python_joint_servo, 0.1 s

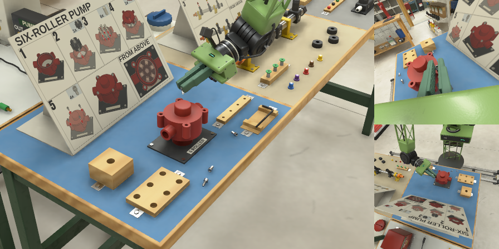R joints 15 41 117 85 71 23, 809 31 118, 30 90 -33, 95 -31 1, 9. Torso joints 586. Camera 179 902 795, 46 -66 -59, -82 -58 1
arm.servo_j([0.268, 0.716, 2.045, 1.492, 1.245, 0.395])
arm.gripper.move(0.009)
torso.move(0.586)

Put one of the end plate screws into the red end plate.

arm.servo_j([0.266, 0.759, 2.063, 1.566, 1.359, 0.322])
arm.gripper.move(0.006)
